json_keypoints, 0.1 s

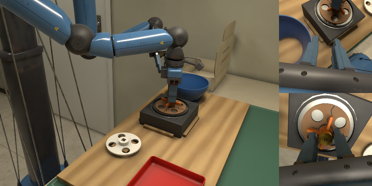R 521 187 124, 0 0 -100, 51 -86 0, 36. L 412 317 167, 56 -49 -67, -66 -75 0, 30. Base. Camera 882 -565 557, -50 74 -46, 82 57 2
{"right": {"points": [520.5, 187.1, 244.3, 506.5, 211.1, 124.3, 535.0, 163.0, 124.3]}, "left": {"points": [345.4, 376.1, 247.3, 396.0, 298.7, 166.9, 428.8, 336.0, 167.0]}, "base": [0.0, 0.0, 0.000]}

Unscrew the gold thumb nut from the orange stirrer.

{"right": {"points": [519.8, 186.1, 244.0, 506.6, 210.6, 123.9, 533.4, 161.6, 124.0]}, "left": {"points": [345.4, 376.1, 247.3, 396.0, 298.6, 166.9, 428.9, 335.9, 167.0]}, "base": [0.0, -0.1, 0.000]}
